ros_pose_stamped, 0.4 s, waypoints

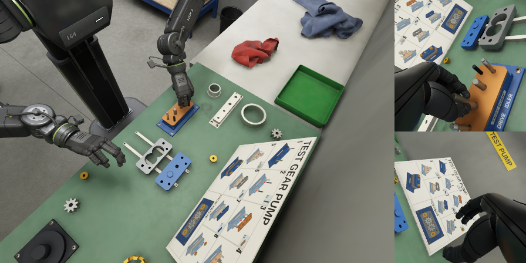R 537 -282 166, 68 -11 -72, 68 46 57, 48, tips 12 9 104, 20 70 105, 5 70 105, -9 34 56, -18 33 50. L 510 35 79, 1 1 -100, -86 51 0, 6, tips 12 -29 104, 20 -46 105, 5 -49 105, -9 -34 52, -18 -34 47. Base. Camera 807 -302 690, -25 40 -88, 80 60 4
right_pose: {position: {x: 0.5365, y: -0.2823, z: 0.1658}, orientation: {x: 0.500, y: 0.782, z: 0.149, w: 0.341}}
right_gripper: {position: 0.0478}
right_thumb: {thumb_x: 0.0124, thumb_y: 0.0094, thumb_z: 0.1042}
right_index: {index_x: 0.0199, index_y: 0.0700, index_z: 0.1055}
right_middle: {middle_x: 0.0053, middle_y: 0.0695, middle_z: 0.1053}
right_ring: {ring_x: -0.0086, ring_y: 0.0341, ring_z: 0.0555}
right_little: {little_x: -0.0181, little_y: 0.0328, little_z: 0.0503}
left_pose: {position: {x: 0.5101, y: 0.0354, z: 0.0791}, orientation: {x: -0.497, y: 0.867, z: 0.003, w: 0.009}}
left_gripper: {position: 0.0057}
left_thumb: {thumb_x: 0.0118, thumb_y: -0.0290, thumb_z: 0.1041}
left_index: {index_x: 0.0201, index_y: -0.0459, index_z: 0.1051}
left_middle: {middle_x: 0.0048, middle_y: -0.0487, middle_z: 0.1049}
left_ring: {ring_x: -0.0085, ring_y: -0.0339, ring_z: 0.0525}
left_little: {little_x: -0.0182, little_y: -0.0337, little_z: 0.0471}
base: {forward: 0.0000, left: 0.0000, turn_left: 0.000}

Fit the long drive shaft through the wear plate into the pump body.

right_pose: {position: {x: 0.5364, y: -0.2825, z: 0.1660}, orientation: {x: 0.500, y: 0.782, z: 0.149, w: 0.342}}
right_gripper: {position: 0.0476}
right_thumb: {thumb_x: 0.0126, thumb_y: 0.0091, thumb_z: 0.1042}
right_index: {index_x: 0.0200, index_y: 0.0699, index_z: 0.1055}
right_middle: {middle_x: 0.0053, middle_y: 0.0697, middle_z: 0.1052}
right_ring: {ring_x: -0.0087, ring_y: 0.0340, ring_z: 0.0547}
right_little: {little_x: -0.0176, little_y: 0.0332, little_z: 0.0500}
left_pose: {position: {x: 0.5103, y: 0.0355, z: 0.0781}, orientation: {x: -0.498, y: 0.867, z: 0.003, w: 0.009}}
left_gripper: {position: 0.0104}
left_thumb: {thumb_x: 0.0118, thumb_y: -0.0261, thumb_z: 0.1044}
left_index: {index_x: 0.0203, index_y: -0.0481, index_z: 0.1053}
left_middle: {middle_x: 0.0048, middle_y: -0.0517, middle_z: 0.1048}
left_ring: {ring_x: -0.0086, ring_y: -0.0339, ring_z: 0.0529}
left_little: {little_x: -0.0179, little_y: -0.0338, little_z: 0.0470}
base: {forward: 0.0001, left: 0.0000, turn_left: 0.000}
